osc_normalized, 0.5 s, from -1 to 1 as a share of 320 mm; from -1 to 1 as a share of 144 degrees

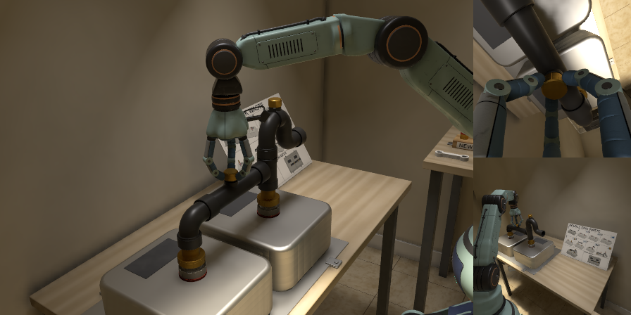R 531 258 301, 0 1 -100, -30 95 0, 25, tips 0 -19 146, 20 11 146, -18 10 146. Base. Camera 133 1092 725, 38 -84 -39, -92 -40 -5

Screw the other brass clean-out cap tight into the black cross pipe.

[-0.004, -0.005, -0.002, 0.000, 0.000, -0.441, 0.86, 0.000, 0.015, -0.010, -0.023, -0.009, -0.017, 0.020, -0.008, -0.013, 0.000, 0.000, 0.000]
